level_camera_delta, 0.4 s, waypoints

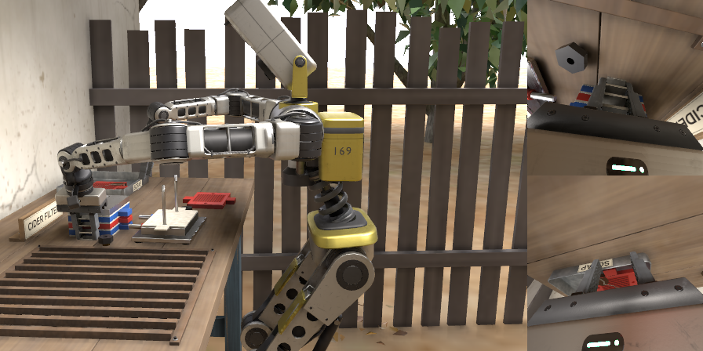R -389 388 1824, -26 97 3, -11 1 -99, 52. L -443 447 1367, 2 98 21, -99 0 10, 31. Base. Camera 461, 0 21 98, 100 0 0

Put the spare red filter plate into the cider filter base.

R639502422498499487500 L500499500500500500469 B500500500
